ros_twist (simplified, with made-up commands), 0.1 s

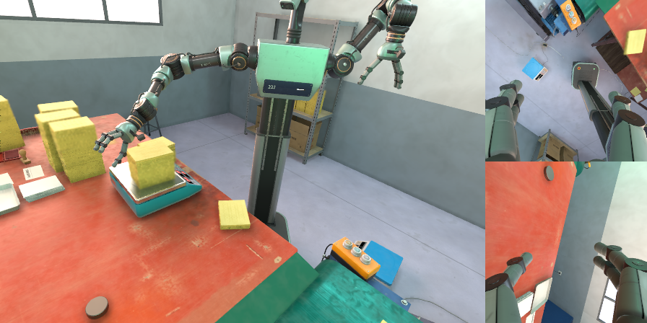R 547 -685 1092, 78 -37 -51, 51 -11 85, 94, tips 0 -61 146, 12 50 147, -12 50 147. L 314 325 1394, 0 0 -100, 0 -100 0, 126, tips 0 75 145, 12 -74 147, -12 -74 147. Camera 1373 -211 1591, -87 2 -50, -2 100 9

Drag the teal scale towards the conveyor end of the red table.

right_twist: {linear: {x: -0.132, y: -0.157, z: -0.115}, angular: {x: 0.15, y: 0.34, z: -0.33}}
right_gripper: {position: 0.076}
right_thumb: {thumb_x: 0.000, thumb_y: 0.032, thumb_z: 0.006}
right_index: {index_x: 0.000, index_y: -0.036, index_z: 0.000}
right_middle: {middle_x: 0.000, middle_y: -0.036, middle_z: 0.000}
left_twist: {linear: {x: 0.000, y: 0.000, z: 0.000}, angular: {x: 0.00, y: 0.00, z: 0.00}}
left_gripper: {position: 0.126}
left_thumb: {thumb_x: 0.000, thumb_y: 0.000, thumb_z: 0.000}
left_index: {index_x: 0.000, index_y: 0.000, index_z: 0.000}
left_middle: {middle_x: 0.000, middle_y: 0.000, middle_z: 0.000}
